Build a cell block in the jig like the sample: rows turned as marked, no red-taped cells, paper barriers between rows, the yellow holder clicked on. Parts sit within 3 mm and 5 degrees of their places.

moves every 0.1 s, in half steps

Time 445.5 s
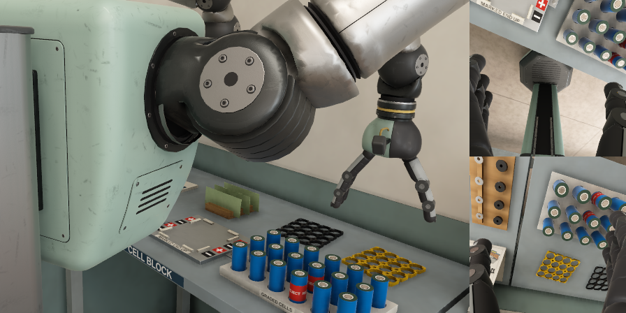C514 R564565444500600501411499545126t500425645i523574647m500574647r477574647e570462375 L491557494500600500590500456126t500576645i523426647m500426647r477426647e418466494

R497498500 L496498498
R497494500 L496494498
R496482498e500484506 L497482500e503486500
R496466498e500468506 L497468500e504470502
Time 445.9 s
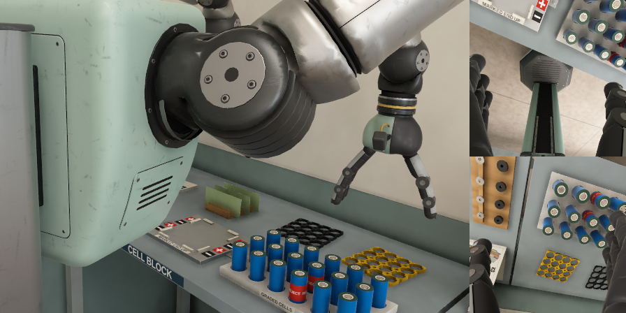C514 R564564444499600500411499545126t500425645i523574647m500574647r477574647e570460375 L491555494499600500590500456126t500576645i523426647m500426647r477426647e418465494

R496454498e500458506 L497456497e503460500
R497446497e497454503 L496448495e500456497
R499450498e497456503 L496450498e502456499
R497456500e500460506 L497456500e503460500
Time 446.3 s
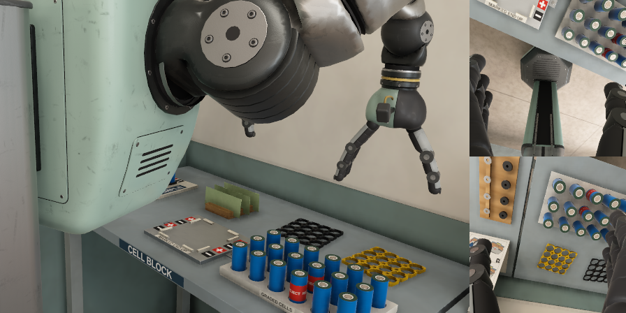C514 R564552444500600501411499545126t500425645i523574647m500574647r477574647e570451374 L491544494500600500590500456126t500576645i523426647m500426647r477426647e418455493

R497460500e501460507 L497460500e503462500
R497458500e500460506 L497460500e503462500
R496460498e500462506 L497460500e503462500
R496460498e501462504 L496460498e503464500
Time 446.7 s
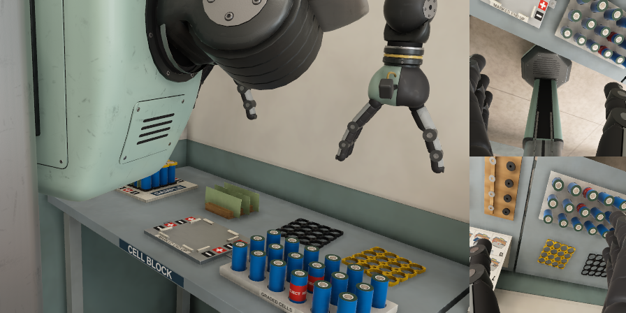C514 R564544444500600501411499545126t500425645i523574647m500574647r477574647e570442374 L491536494500600500590500456126t500576645i523426647m500426647r477426647e418446493

R497462497e501462507 L496464498e503464503
R497472497e504466510 L496474498e504470505
R497488500
hold
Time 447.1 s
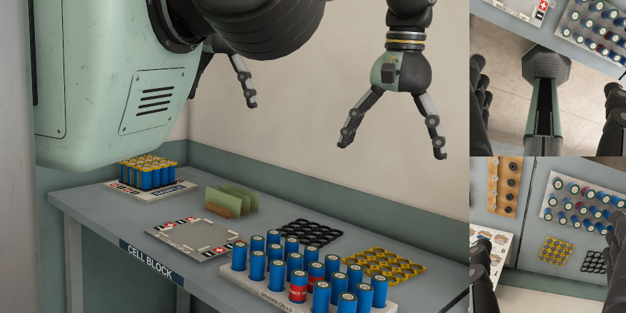C514 R564539444500600501411499545126t500425645i523574647m500574647r477574647e570435375 L491531494499600500590501456126t500576645i523426647m500426647r477426647e418440494

R497498500
hold
hold
hold
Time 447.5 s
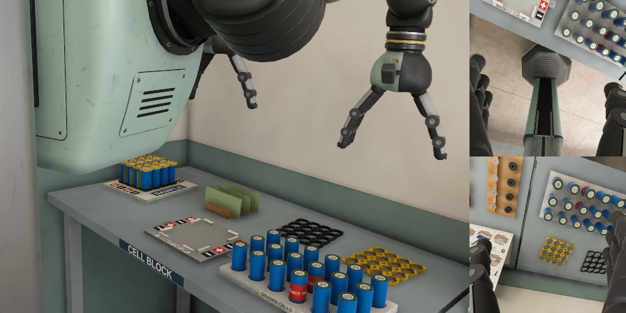C514 R564539444500600501411499545126t500425645i523574647m500574647r477574647e570436375 L491531494499600500590501456126t500576645i523426647m500426647r477426647e418440494

B505505496
B514512489
B523521481
B532528474
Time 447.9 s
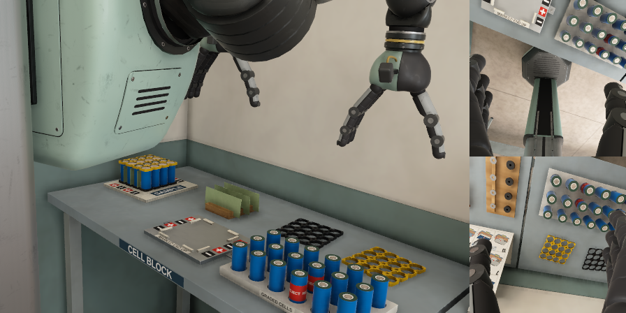C514 R564539446500600501412499548126t500425645i523574647m500574647r477574647e568435379 L493530498499600501588501453126t500576645i523426647m500426647r477426647e420440501

B539534469
B544539465
L499498499 B546541463
B547540462
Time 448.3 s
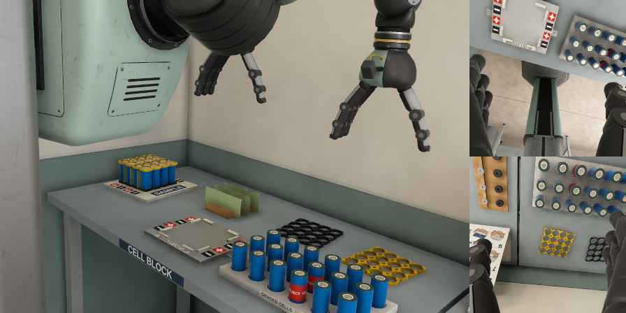C514 R564539461500600500418500558126t500425645i523574647m500574647r477574647e561435390 L499531521500600500582500443126t500576645i523426647m500426647r477426647e426440527

B545539464
B541536466
B536532470
B529525476
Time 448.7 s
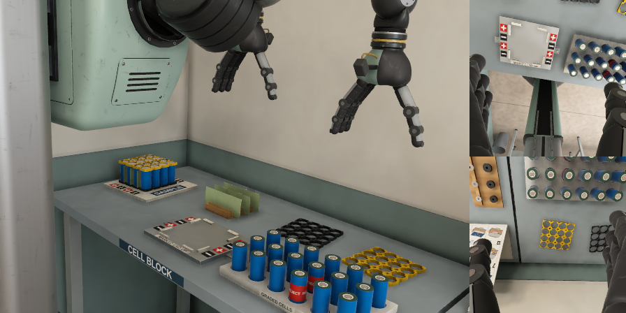C514 R566539469500600501424499565126t500425645i523574647m500574647r477574647e555436400 L507531535500600500577500436126t500576645i523426647m500426647r477426647e436440552

B520518484
B510510492
hold
hold
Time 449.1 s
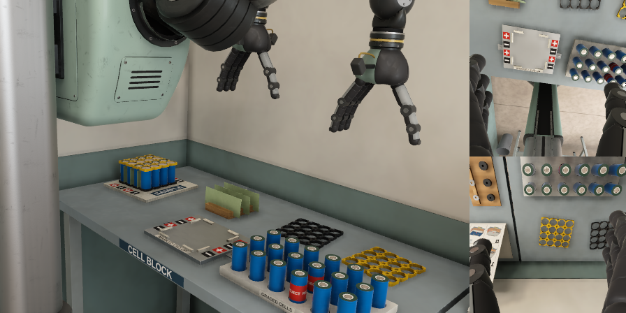C514 R566539473500600500426500567126t500425645i523574647m500574647r477574647e553436403 L509531540500600500575500434126t500576645i523426647m500426647r477426647e439440559

hold
hold
hold
hold
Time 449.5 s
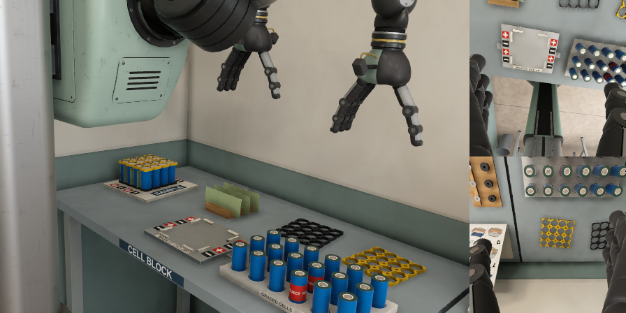C514 R566539472500600501426499567126t500425645i523574647m500574647r477574647e554436404 L509531540499600500575501433126t500576645i523426647m500426647r477426647e439440559

hold
hold
hold
hold
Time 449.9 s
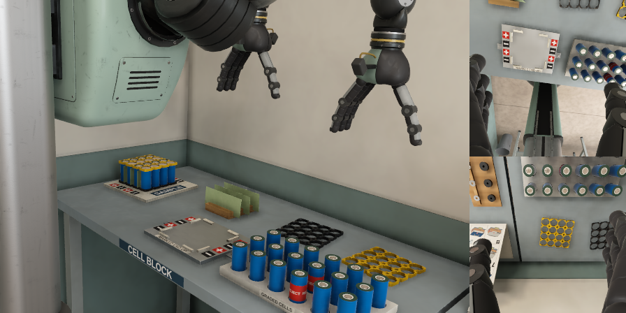C514 R566539472500600501426499567126t500425645i523574647m500574647r477574647e554436404 L509531540500600500575500434126t500576645i523426647m500426647r477426647e439440559

hold
R500498500500502500500
R506498494500506500500
R513496487503510499500
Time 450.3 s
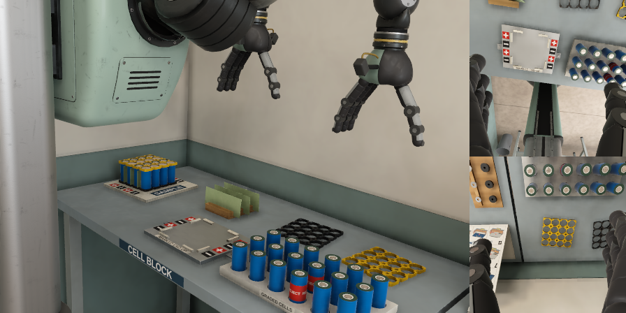C514 R568539471500600501428499569126t500425645i523574647m500574647r477574647e554436403 L509531540500600500575500434126t500576645i523426647m500426647r477426647e439440559

R519494479504514501500
R523496472506516502500e498508470
R526498467506520502500e496510466
R527500465506524502500e499518461
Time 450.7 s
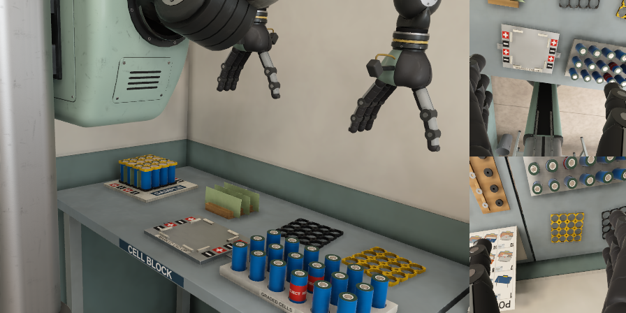C514 R574539465499600506438494579126t500425645i523574647m500574647r477574647e553438395 L509531539500600500575500433126t500576645i523426647m500426647r477426647e439440559

R530502462508526503500e499524454
R529506459509526504500e498530448
R527512458511528505500e497536446
R526518457512528508500e499544447
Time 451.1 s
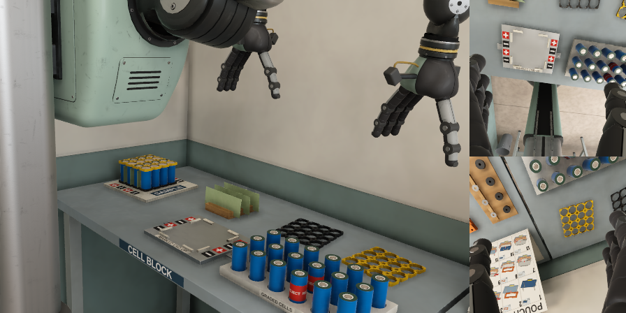C514 R580541456496599514456485589126t500425645i523574647m500574647r477574647e552445383 L509531540500600500575500434126t500576645i523426647m500426647r477426647e439440559

R522524459512528510500e499552447
R514532464512526510500
R507540471513526513500
R500548481513524516500e506574461
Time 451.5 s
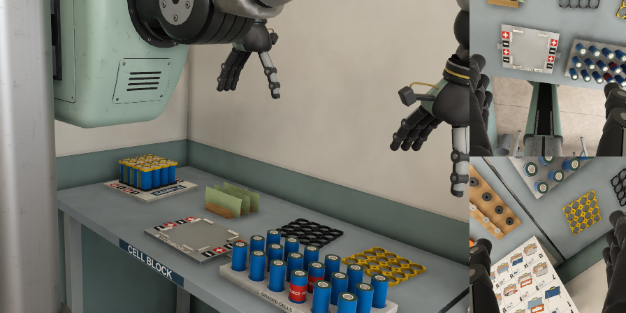C514 R584548450491597525474474593126t500425645i523574647m500574647r477574647e552459370 L509531540500600500575500433126t500576645i523426647m500426647r477426647e439440559

R493554493513522516500e508582469
R485562505512518518500e511590479
R475566517513514520500e514596490
R468566531510510521500e519596500
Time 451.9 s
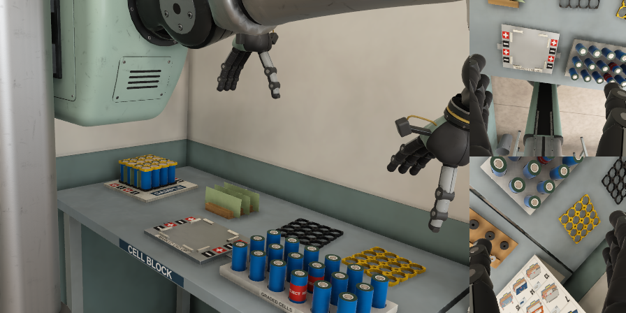C514 R580564452480591537494461592126t500425645i523574647m500574647r477574647e553477365 L509531540500600500575500434126t500576645i523426647m500426647r477426647e439440559

R457566548510506521500e524596518
R451564561507502522500e524596530
R447556573507496519500e527592546
R444548583507490514500e529582557
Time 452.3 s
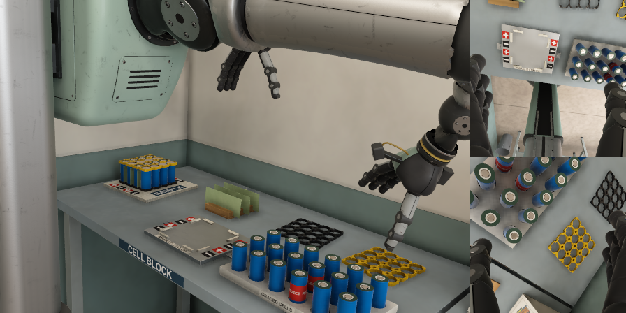C514 R570577467466584542499455589126t500425645i523574647m500574647r477574647e559497371 L509530540500600500575500434126t500576645i523426647m500426647r477426647e439440559

R444540585507486512500e530568567
R445530591504482508500e531558580
R447520592505478503500e530544586
R448512590504476498500e529528591
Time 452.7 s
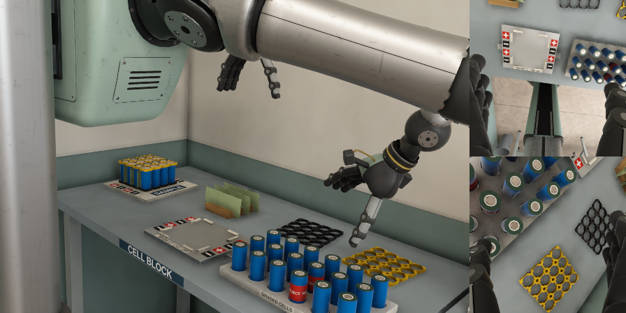C514 R558583487455581539488452587126t500425645i523574647m500574647r477574647e565510387 L509531540500600500575501434126t500576645i523426647m500426647r477426647e439440559

R453506586503474495500e527518597
R458498582502472489500e523506596
R464494577502472487500e520494597
R468490570501472484500e517482595
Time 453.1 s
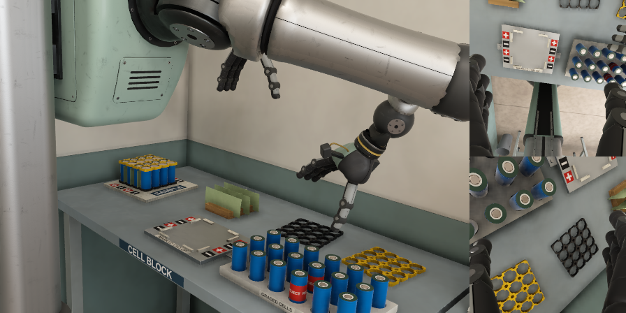C514 R550583505455584530466453581126t500425645i523574647m500574647r477574647e570511408 L509531540500600500575501434126t500576645i523426647m500426647r477426647e439440559

R476488563499474483500e512476594
R482486557499474480500e507470591
R486484551497476479500e503464586
R492484545497478479500e500462581
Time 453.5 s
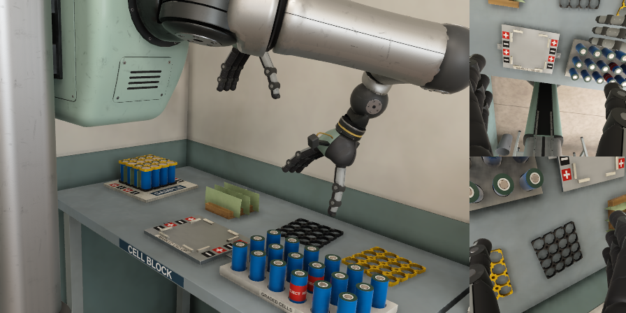C514 R547581517463591520445461573126t500425645i523574647m500574647r477574647e572504427 L509531540499600500575501434126t500576645i523426647m500426647r477426647e439440559

R498482539498478477500e496460572
R501480534498480477500e495454566
R505480529497484479500e492456559
R508480524496486481500e489462553
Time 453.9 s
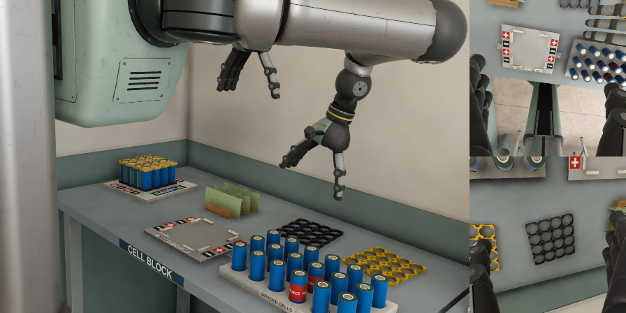C514 R549577524476596514429473565126t500425645i523574647m500574647r477574647e571495440 L509531540500600500575500434126t500576645i523426647m500426647r477426647e439440559

R508480520498488482500e492464545
R508482517498490482500e489468538
R509484515498492484500e490470534
R507488512498494489500
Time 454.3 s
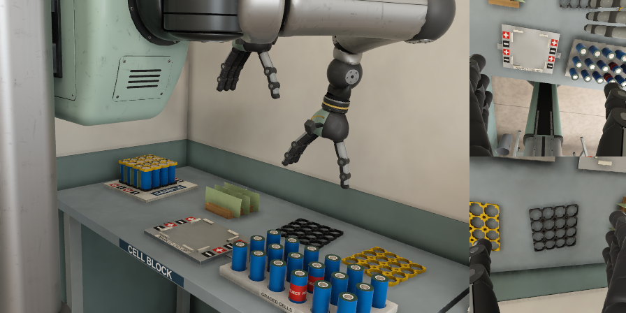C514 R552574528487599511422483560126t500425645i523574647m500574647r477574647e569487448 L509530540500600500575500434126t500576645i523426647m500426647r477426647e439440559

R504488508498494492500
R503492502499496494500
hold
hold
R496498499
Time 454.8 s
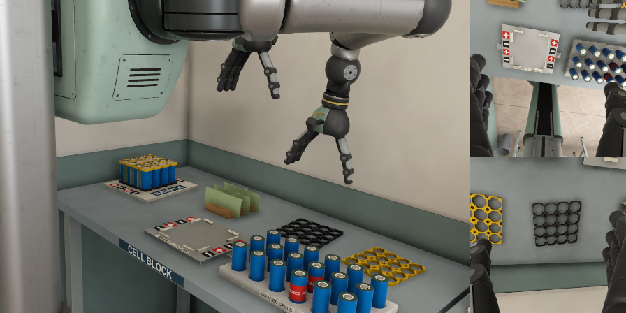C514 R553573529490599510420486558126t500425645i523574647m500574647r477574647e568485450 L509531540500600500575500434126t500576645i523426647m500426647r477426647e439440559

hold
hold
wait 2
R494496498
hold
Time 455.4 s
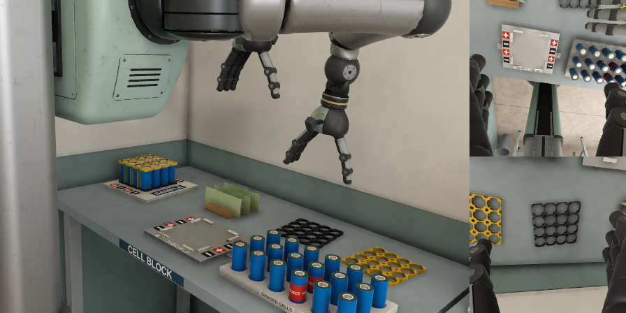C514 R552572529489599510420486558126t500425645i523574647m500574647r477574647e568485450 L509531540500600500575500434126t500576645i523426647m500426647r477426647e439440559

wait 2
Ri500502499r500502499
Ri500510496r500510496
Ri500517491r500517491
Ri500516492r500516492
Ri500516490r500516490
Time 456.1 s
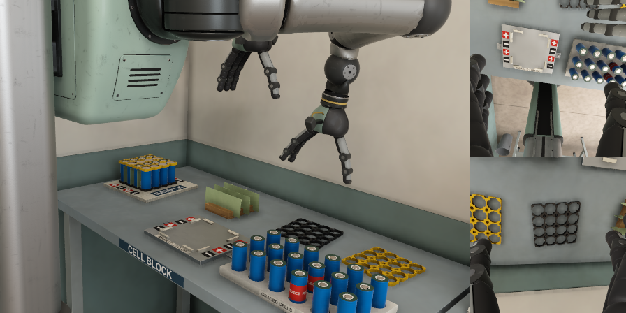C514 R552572529489599510420486558126t500425645i523588640m500574647r477588640e568485450 L509531540500600500575500434126t500576645i523426647m500426647r477426647e439440559

Ri500513491r500513491
Ri500507494r500507494
Ri500505496r500505496
Ri500504496r500504496
Ri500504496r500504496 Li500498499r500498499
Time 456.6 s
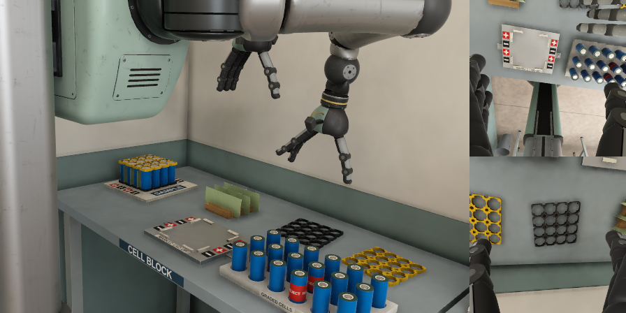C514 R552572529489599510420486558126t500424645i523599633m500574647r477599633e568485450 L509531540500600500575500434126t500576645i523426647m500426647r477426647e439440559

Ri500504496r500504496 Li500491496r500491496
Ri500502498r500502498 Li500483491r500483491
Li500481489r500481489
Li500480487r500480487
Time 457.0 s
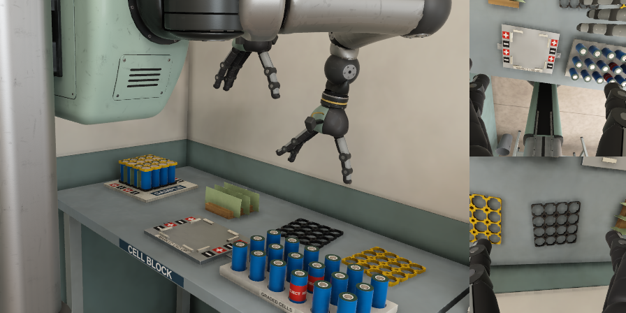C514 R552572529489599510420486558126t500424645i523598634m500574647r477598634e568485450 L509531540500600500575500434126t500576645i523412639m500426647r477412639e439440559

Ri500505496r500502498 Li500486490r500486490
hold
hold
Ri500503497 Li500498498r500498498
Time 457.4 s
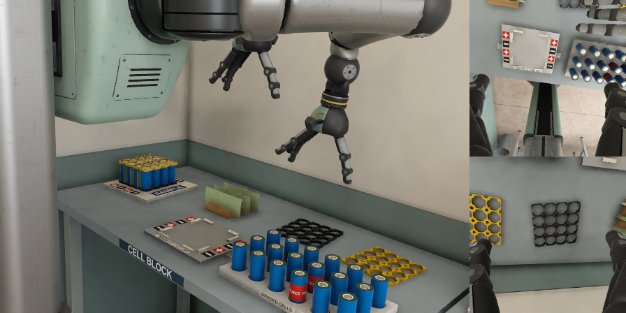C514 R552572529489599510420486558126t500424645i523601631m500574647r477596635e568485450 L509531540500600500575500434126t500576645i523399631m500426647r477399631e439440559

R497500501t500503500m500497500r500507494 L491506506500494500500t500496500i500498498m500504500r500498498
R498504503t500507500m500493500e496494509 L482516520500486500500t500493500m500507500
R497508505t500510500m500490500e494488513 L472526532500476500500t500490500m500510500
R497510508t500511500m500490500e490490519 L466532540500468500500t500490500m500510500
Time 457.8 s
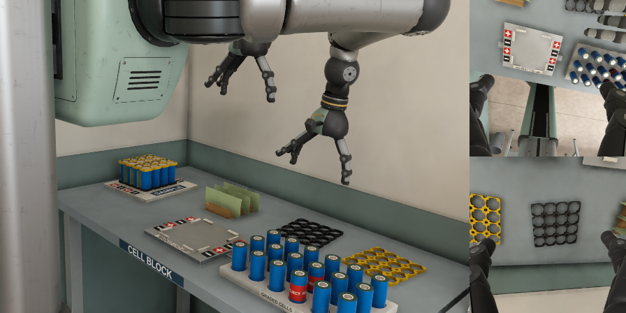C514 R552574529489599510420486558118t500431645i523599632m500567647r477600631e568484452 L506534544499600500581501442118t500569645i523399631m500433647r477399631e436443562

R498510511499502497500t500509499m500490499 L465532542500464500500t500491500i500498498m500510500r500498498
R496512509t500508500m500490500 L466532537500464500500t500492500m500510500
R498514511t500506500m500489500 L471528534501464498500t500494500m500511500
R499518509498500499500t500506500m500489500 L472528532501464498500t500494500m500511500
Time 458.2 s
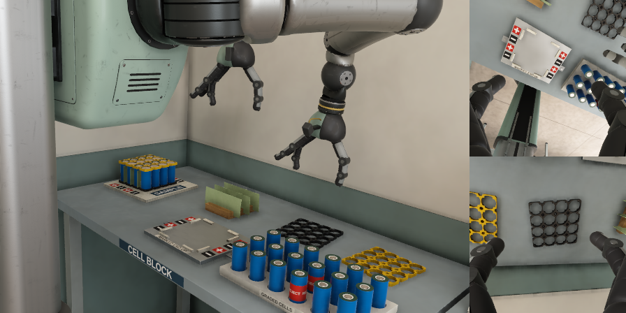C514 R552577532491599509420487559096t500441645i523599632m500554647r477601630e567484455 L499541552500600500594500466096t500559646i523400631m500446647r477400631e430448569

R498520511t500507499m500489498 L473526530500462500500t500494499m500511500
R498520513498500499500t500508499m500489493 L473526530500462500500t500493499m500511500
R500520514498502496500t500508499m500489489 L473526530500464500500t500492499m500511500
R497520515t500508500m500489487 L474526528500464500500t500491500m500512500e485516516
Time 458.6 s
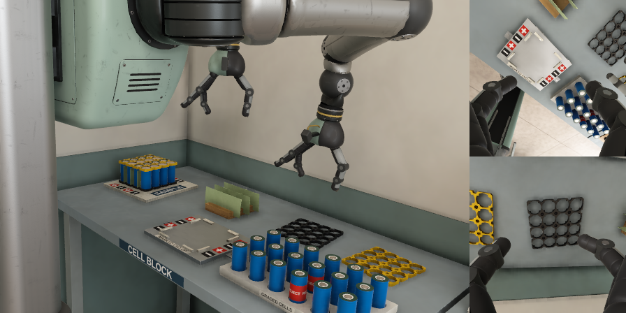C514 R552582535492599507420489560073t500448645i523599632m500539641r477601630e564487460 L494547560500600500600500494076t500552645i523400631m500459647r477400631e425454574

R497520515498502499500t500509496m500490490 L475524527500464500500t500491500m500505500
R497522515498502499500t500509493m500490494 L477522528502462501500t500491500m500505500
R498522513499502497500t500509490m500490498 L475524527502462501500t500491500m500504500
R500522514498500496500t500509488m500490500 L478524526501464498500t500491500
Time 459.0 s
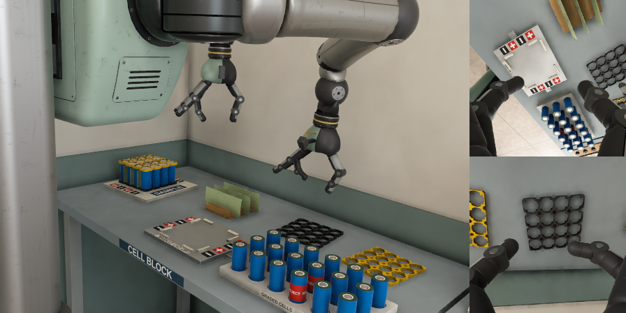C514 R552587539493600506421491561049t500459639i523599632m500527631r477601630e562489465 L489553566500600500597500522059t500543645i523400631m500466647r477400631e420457577

R500522514498500496500t500510490m500495500 L478524526500464500500t500490500
R497520515499502497500t500509494m500495500 L477522528500464500500t500490499i500499499m500517496r500499499
R498520513499502497500t500508497 L476522525500464500500t500499500i500498498m500501500r500498498
R500522512498502496500t500507500m500497500 L476522525500464500500t500499500
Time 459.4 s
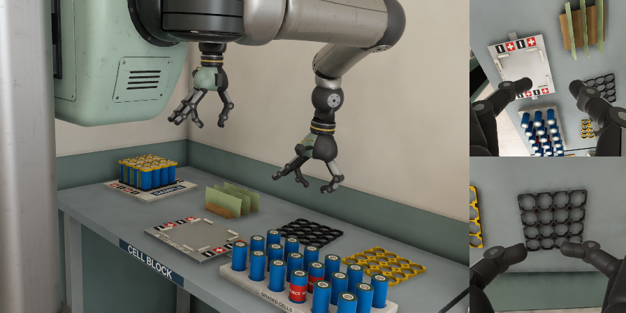C514 R552592543495600505422493562031t500471629i523599632m500520631r477601630e558492470 L484559572500600500587500549040t500534645i523400632m500476645r477400632e415462580

R498522513t500506501 L478524526500464500500t500499500i500496496r500496496
R498520513498502499500t500506501 L478524526500464500500t500499500
R500522512498502499500t500505500 L475524527501462498500t500499500m500498500
R499524509499500497500t500504500 L475524527501462498500e484516506
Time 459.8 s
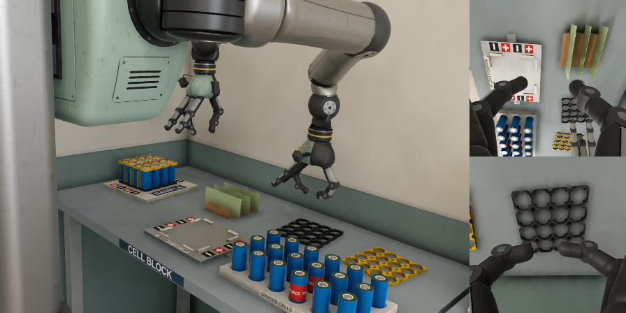C514 R552596546496600503422495563024t500476630i523599632m500518631r477601630e554496475 L480564578500600500573500568047t500534645i523400632m500469647r477400632e410467582

R499524509498500496500t500501498m500497498r500501499 L475524527502464501500
R498524506t500504497i500501499m500491496r500499501 L477524528502464501500
R499524504499502497500t500502500i500503497m500501500r500501499 L474526528500464500500
R501524503499502497500i500504496m500503501r500502498 L475526531500464500500
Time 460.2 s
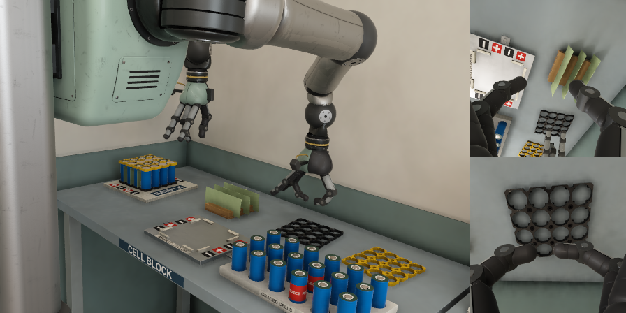C514 R552602548498600502422498563016t500480628i523599633m500514629r477600631e550500479 L475570585500600500551500586047t500534645i523400632m500468647r477400632e406471584

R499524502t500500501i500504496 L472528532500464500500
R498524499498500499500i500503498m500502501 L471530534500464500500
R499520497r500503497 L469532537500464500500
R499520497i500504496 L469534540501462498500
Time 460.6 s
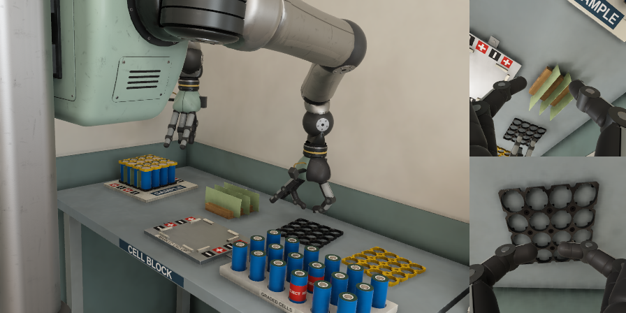C514 R552608549499600500423499564020t500480629i523600632m500518630r477600631e546503482 L468577594500600500521500598047t500534645i523400632m500468647r477400632e401476585

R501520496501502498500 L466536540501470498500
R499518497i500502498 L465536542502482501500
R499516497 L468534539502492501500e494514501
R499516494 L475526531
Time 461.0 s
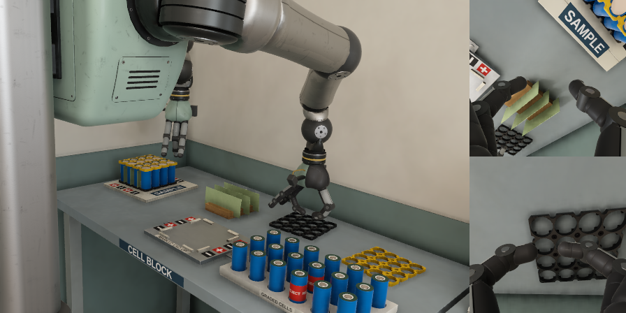C514 R552613550500600501423500564020t500480629i523603629m500518631r477601631e545507483 L461586604500600500505500600047t500534645i523400632m500468647r477400632e397481585

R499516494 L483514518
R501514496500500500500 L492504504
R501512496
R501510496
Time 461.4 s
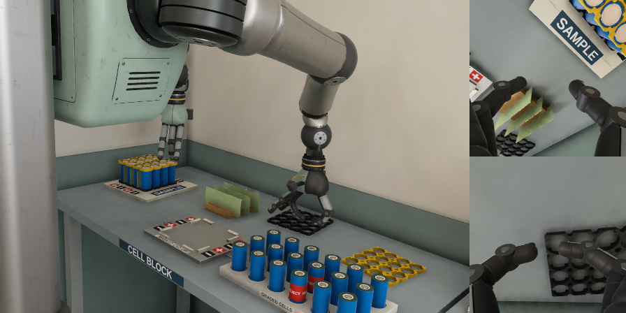C514 R552616550500600500423500564020t500480629i523603629m500518631r477601631e543509483 L458588607500600500505500600047t500534645i523400632m500468647r477400632e396482585

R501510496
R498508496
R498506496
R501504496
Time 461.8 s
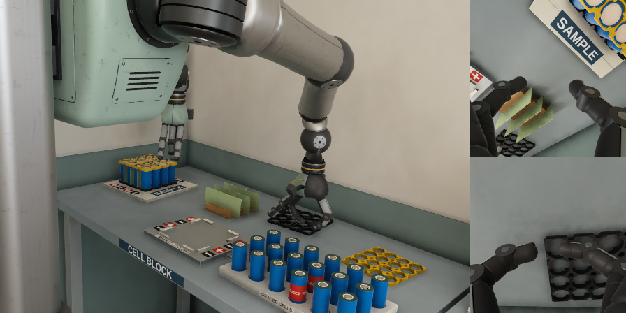C514 R552619550500600500423500564020t500480629i523603629m500518631r477601631e542511484 L458588606500600500505500600047t500534645i523400632m500468647r477400632e396482585

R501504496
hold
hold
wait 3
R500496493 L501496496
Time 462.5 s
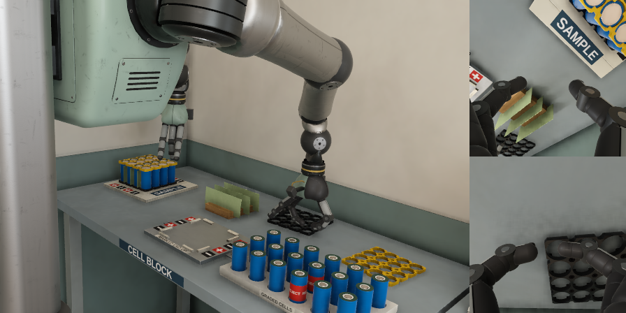C514 R553620550500600500423500564020t500480629i523603629m500518631r477601631e542511484 L458588606500600500505500600047t500534645i523400632m500468647r477400632e396482585

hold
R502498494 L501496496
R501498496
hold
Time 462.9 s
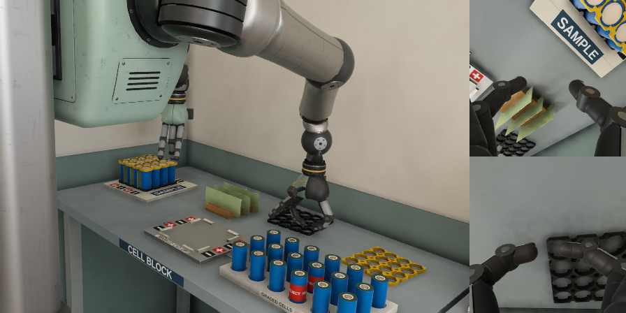C514 R553619549500600500423500564020t500480629i523603629m500518631r477601631e542511484 L459588606500600500505500600047t500534645i523400632m500468647r477400632e396482585

R498498496500498500500
R502496494500490500500
R505496492500478500500
R507494490500470500500
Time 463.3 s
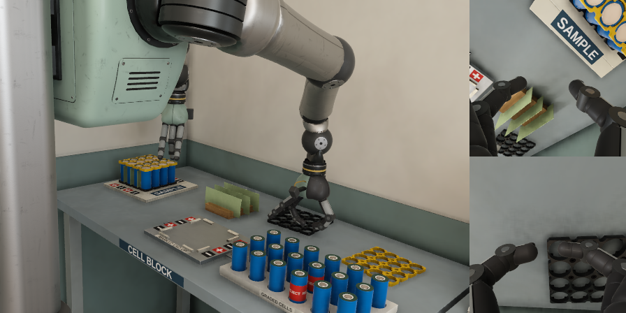C514 R553619549500600500420500560020t500480629i523603629m500518631r477601631e543510484 L458588606500600500505500600047t500534645i523400632m500468647r477400632e396482585

R504494491500466500500
R504494491500464500500
R505496492500464500500
R504496493500464500500
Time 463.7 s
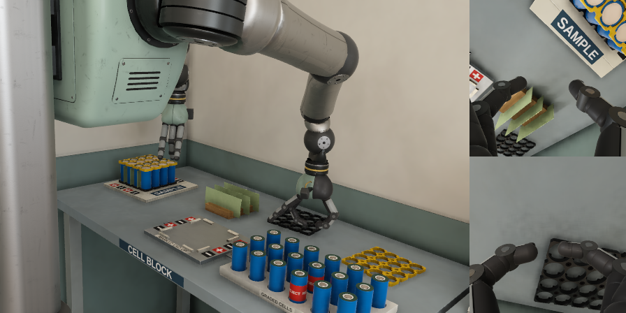C514 R555618548500600500406500534020t500480629i523603629m500518631r477601631e544508483 L459588606500600500505500600047t500534645i523400632m500468647r477400632e396482585

R503496492500464500500
R504496491500464500500
R505496492500464500500
R504494493500464500500
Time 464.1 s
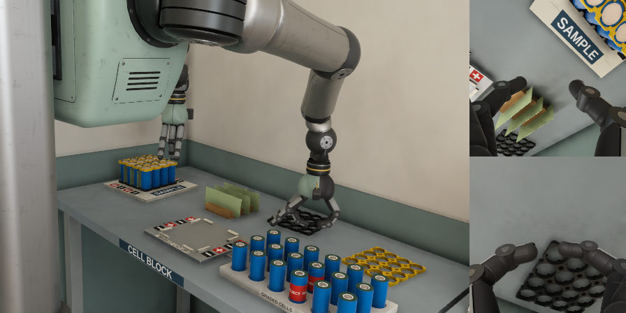C514 R555618547500600500400500506020t500480629i523603629m500518631r477601631e545506483 L458588606500600500505500600047t500534645i523400632m500468647r477400632e396482585

R503494492500464500500
R504496491500464500500
R505496492500466500500e497508501
R504496493502464501500e501510496
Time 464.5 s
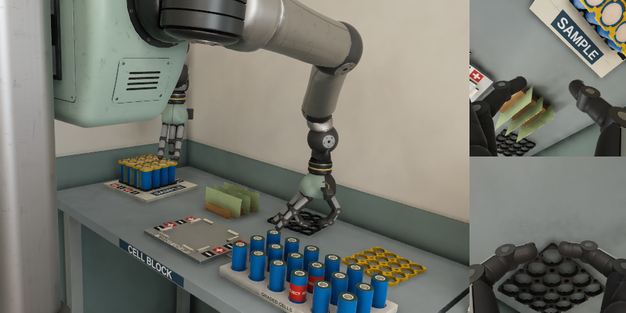C514 R556617546500600500402500482020t500480629i523603629m500518631r477601631e545504483 L458588606500600500505500600047t500534645i523400632m500468647r477400632e396481585

R504496491502464501500e501506498
R503496492500464500500e496504502 L501498496
R504496493500464500500e496504502
R505496492500466500500e499502502
